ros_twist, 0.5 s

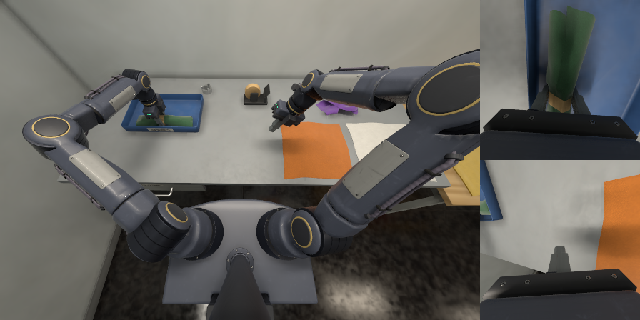R 447 -133 965, 0 43 -90, -1 -90 -43, 0. L 564 379 875, 0 0 -100, 100 0 0, 42. Base. Head 0 63. Camera 37 1 1490, 45 0 -89, 0 -100 0

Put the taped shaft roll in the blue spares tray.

right_twist: {linear: {x: 0.001, y: 0.000, z: 0.000}, angular: {x: 0.00, y: 0.00, z: 0.00}}
right_gripper: {position: 0.000}
left_twist: {linear: {x: 0.000, y: 0.000, z: 0.009}, angular: {x: 0.00, y: 0.00, z: 0.00}}
left_gripper: {position: 0.032}
cmd_vel: {linear: {x: 0.000, y: 0.000}, angular: {z: 0.000}}
head: {pan: 0.00, tilt: 0.00}
